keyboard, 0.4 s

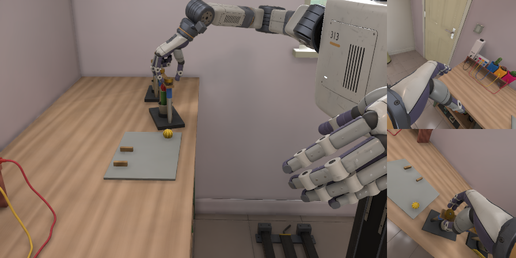R -79 340 1137, 0 100 1, -98 1 -20, 36, tips 15 21 124, 24 72 125, 7 72 125, -10 40 65, -21 38 58. L 135 188 360, -66 62 43, 54 -1 84, 96, tips 15 12 123, 21 -106 124, 4 -106 125, -13 -107 122, -28 -104 102. Base. Camera 513, 0 42 91, 100 0 0

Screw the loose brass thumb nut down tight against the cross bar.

R> a1 w1 q40
